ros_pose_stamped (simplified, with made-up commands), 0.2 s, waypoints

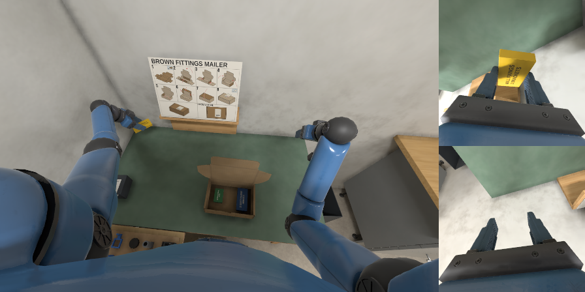R 571 -281 385, 57 -5 -82, 8 100 0, 60. L 669 538 218, 41 -30 -86, 71 70 10, 52. Base. Head 8 55. Camera 109 13 915, 56 8 -82, 14 -99 0
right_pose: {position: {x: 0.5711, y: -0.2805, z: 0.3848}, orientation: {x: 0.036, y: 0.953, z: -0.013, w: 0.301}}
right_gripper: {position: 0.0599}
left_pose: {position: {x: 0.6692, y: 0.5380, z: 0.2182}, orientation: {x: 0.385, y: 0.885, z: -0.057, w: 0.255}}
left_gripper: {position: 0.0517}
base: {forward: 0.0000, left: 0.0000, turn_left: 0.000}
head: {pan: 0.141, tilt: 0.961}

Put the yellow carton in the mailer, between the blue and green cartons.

right_pose: {position: {x: 0.5662, y: -0.2830, z: 0.3868}, orientation: {x: 0.037, y: 0.952, z: -0.011, w: 0.304}}
left_pose: {position: {x: 0.6656, y: 0.5364, z: 0.2222}, orientation: {x: 0.385, y: 0.885, z: -0.054, w: 0.257}}
left_gripper: {position: 0.0422}
base: {forward: -0.0474, left: -0.0222, turn_left: 0.000}
head: {pan: 0.139, tilt: 0.960}
